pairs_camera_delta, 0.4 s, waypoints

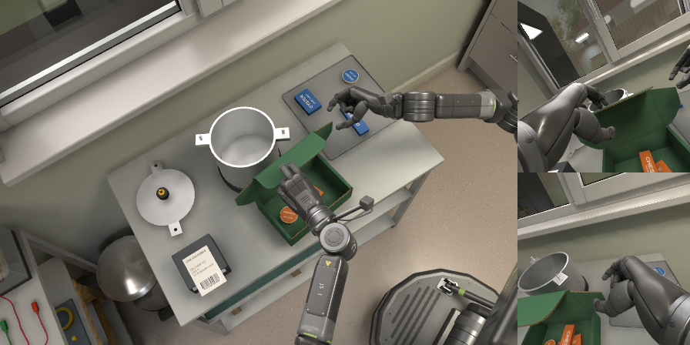R 204 -148 1218, -66 50 56, -32 -86 40, 27, tips 15 18 124, 15 76 125, 6 44 74, -10 40 66, -21 39 60. L 92 15 1133, -13 -24 96, 61 75 27, 46, tips 15 -17 124, 24 -76 125, 7 -78 125, -10 -40 66, -22 -39 60. Base. Camera 1294, -10 -38 -92

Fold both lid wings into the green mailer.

R: position x=+0 y=+1 z=+0 rotation rx=+0.0 ry=+0.1 rz=+0.0 grip=-1 thumb thumb_x=+0 thumb_y=+1 thumb_z=+0 index index_x=+0 index_y=-1 index_z=+0 middle middle_x=+0 middle_y=+0 middle_z=+0 ring ring_x=+0 ring_y=+0 ring_z=+0 little little_x=+0 little_y=+0 little_z=-1 | L: position x=-55 y=+27 z=-26 rotation rx=+1.6 ry=+14.8 rz=-7.2 grip=-1 thumb thumb_x=+0 thumb_y=+0 thumb_z=-1 index index_x=+0 index_y=+0 index_z=+0 middle middle_x=+0 middle_y=+1 middle_z=+0 ring ring_x=+0 ring_y=+0 ring_z=+0 little little_x=+0 little_y=+0 little_z=+0 | base forward=+0 left=+0 turn_left=+0.0
